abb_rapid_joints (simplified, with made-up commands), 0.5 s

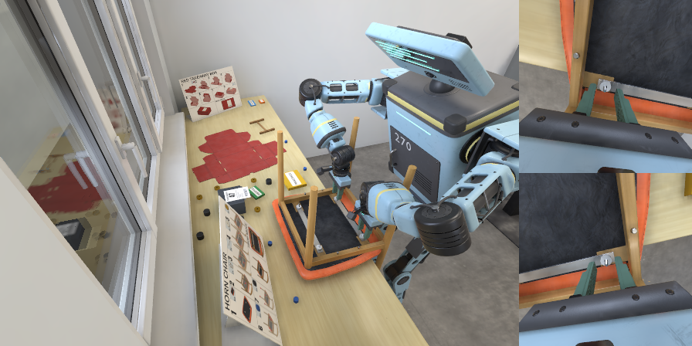R joints 112 26 -127 126 71 -61 106, 311 -116 84, -1 -1 -100, -3 -100 1, 34. L joints 106 27 -120 125 70 -66 102, 313 105 84, 0 0 -100, -2 -100 0, 34. Torso joints 471. Base. Camera 824 688 945, -16 -77 -62, -97 25 -6
T_ROB_R: MoveAbsJ [111.5,25.8,-126.6,126.0,70.9,-60.5,105.8], v10, fine, tool0;
T_ROB_R: g_MoveTo 33.7;
T_ROB_L: MoveAbsJ [106.0,27.3,-120.2,125.0,69.7,-65.9,101.6], v10, fine, tool0;
T_ROB_L: g_MoveTo 33.7;
Set_torso [471.5];
Set_base [0.0,0.0,0.0];

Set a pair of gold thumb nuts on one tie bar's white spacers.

T_ROB_R: MoveAbsJ [126.1,31.7,-118.5,131.9,90.0,-66.3,97.4], v300, fine, tool0;
T_ROB_L: MoveAbsJ [119.5,32.6,-111.5,130.8,88.1,-72.1,95.6], v300, fine, tool0;
Set_base [0.0,-0.1,0.0];
